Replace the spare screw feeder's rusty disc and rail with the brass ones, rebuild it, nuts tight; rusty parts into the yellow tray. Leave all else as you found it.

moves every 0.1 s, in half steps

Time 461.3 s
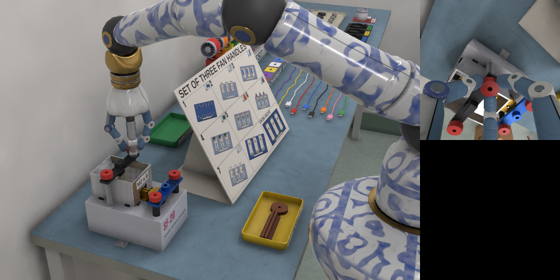C529 R452636484500600500595500470021t500481646i516509646m484509647e511550435

R500500500500490500500t500498500i501501500m499501500
R500500500498452499500t500498500i502501500m498501500
R502500501498410499500i502501499
R501500503498388499500
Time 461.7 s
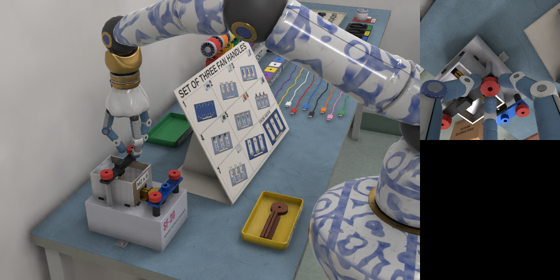C529 R452636485500600500600500502027t500479646i518511646m482511647e512549437

R500498500500384500500m498501500e509490514
R500500500500382500500i501500501
R501500498498382499500t500499500i501500501
R502498501498382499500
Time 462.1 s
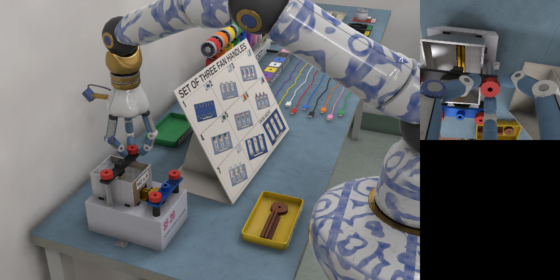C529 R452636484500600500573500569029t500478646i520511646m480512647e514547441

R500498500498382499500
R500500500498382499500
R500500500498382499500
R500500500500382500500
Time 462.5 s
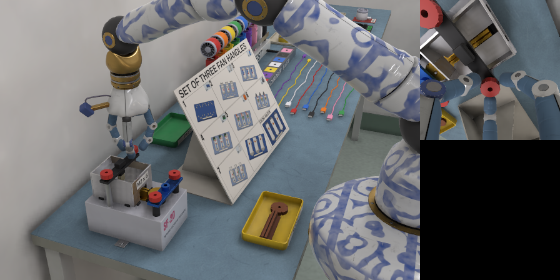C529 R452636485500600500486500599030t500477646i520511647m480512647e517545446

R500498500500382500500
R502500501498382499500
R501500503498382499500
R500500500498382499500
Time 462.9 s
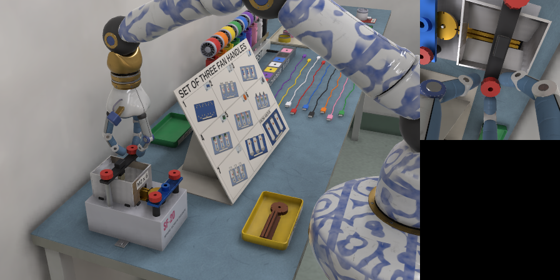C529 R452636485500600500416500555030t500477646i520511647m480512647e519544451

R501498498498382499500
R500498500498382499500
R500500500500382500500
R500500500500382500500
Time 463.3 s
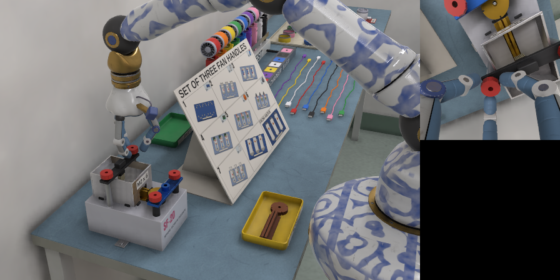C529 R452636485500600500404500473030t500477646i520511647m480512647e522543456

R500500500500382500500
R500500500498382499500
R500500500498382499500
R500498500500382500500
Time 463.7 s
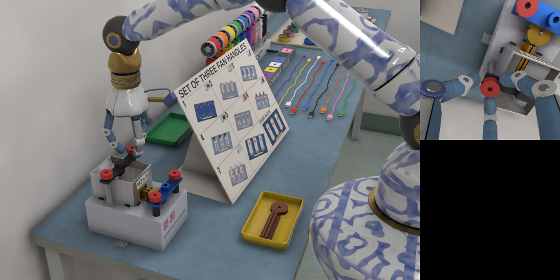C529 R452636485500600500457500410030t500477646i520511647m480512647e524544461

R500500500500382500500
R503500499500382500500
R502500501498382499500
R500498500500382500500
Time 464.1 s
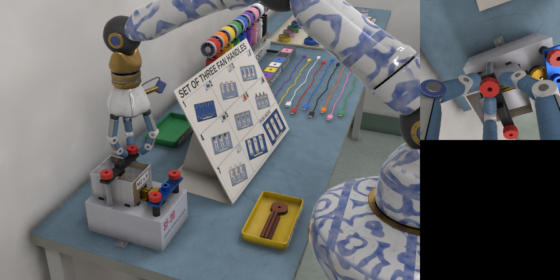C529 R452636485500600500539500408030t500477646i520511647m480512647e526545466

R500500500500388500500
R501500498500428500500
hold
R500500500500496500500
